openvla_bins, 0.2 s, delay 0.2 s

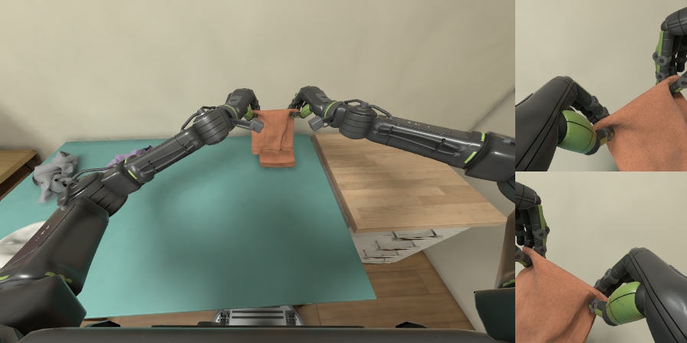R 115 -204 570, -42 5 91, -24 -97 -6, 4, tips 16 34 125, 20 53 126, 3 52 127, -12 47 122, -27 49 109. L -7 -198 567, 35 2 94, -16 99 4, 2, tips 17 -35 124, 22 -52 126, 4 -51 126, -13 -47 122, -28 -49 109. Base. Head 0 48. Camera 1370, 0 -67 -74

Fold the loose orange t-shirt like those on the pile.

132 113 143 135 125 130 0 128 128 128 128 128 128 128 128 128 128 128 128 128 128 128 132 114 144 134 129 128 0 128 128 128 128 128 128 128 128 128 128 128 128 128 128 128 128 128 128 128 128
